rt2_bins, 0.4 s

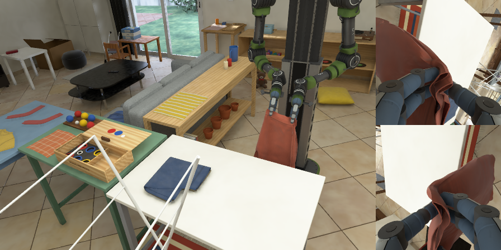R 468 -12 1032, 62 4 -79, -76 -22 -61, 0, tips 0 -5 145, 12 10 148, -12 11 148. L 468 108 1010, 67 3 -74, 72 18 67, 0, tips 0 7 145, 12 -8 147, -12 -7 148. Base. Camera 1862 410 1852, -69 -50 -52, -54 84 -9

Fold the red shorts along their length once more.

0 103 127 123 128 128 128 255 128 128 128 128 128 128 128 128 128 102 128 123 128 128 128 255 128 128 128 128 128 128 128 128 128 128 128 128
